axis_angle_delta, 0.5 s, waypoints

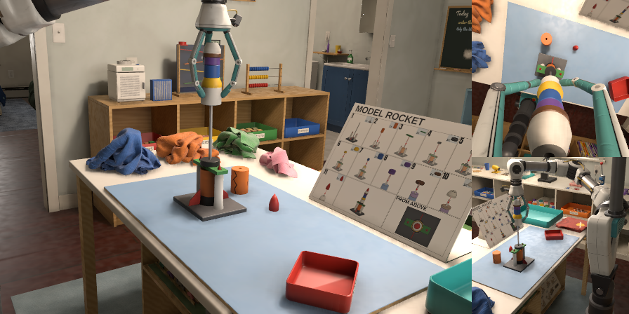R 567 -140 305, 0 0 -100, -28 -96 0, 44, tips 0 -29 199, 24 14 199, -25 14 199. Camera -2 -1073 456, 55 79 -27, 83 -56 4

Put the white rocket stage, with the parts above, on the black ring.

position: 0.0 0.0 -8.3; gripper: 2.9; thumb: 0.0 1.1 -0.2; index: -1.7 -0.8 -0.5; middle: 1.7 -1.0 -0.5
